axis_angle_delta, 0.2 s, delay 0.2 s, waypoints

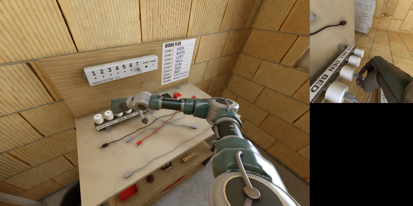R 663 -139 137, 85 -5 -52, 5 100 -1, 2, tips 15 34 124, 16 58 126, 7 44 65, -10 42 58, -22 41 52. Base. Head -33 41. Camera 124 -50 600, 64 -41 -65, -54 -84 0

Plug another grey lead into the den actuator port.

position: 0.1 -0.3 -0.8; rotation: -0.43 0.89 -0.13 0.3; gripper: 0.0; thumb: 0.2 1.7 -0.6; index: 0.3 -1.9 -0.7; middle: 0.0 0.1 -0.1; ring: 0.0 0.1 -0.1; little: 0.0 0.1 -0.1
base: 0.0 0.0 0.0
head: 0.1 0.0
